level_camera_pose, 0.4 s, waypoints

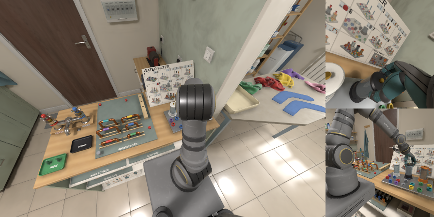R 169 570 532, -1 100 -1, 27 1 96, 42, tips 12 14 104, 18 69 105, 3 68 105. Base. Head -19 51. Camera 1546, 0 78 63, 100 0 0
R542643383499600499527501596042t500500500i500500500m500500500 B500500500 E500500

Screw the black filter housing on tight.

R542642384500600500587501550027t503522495i499486498m501494499
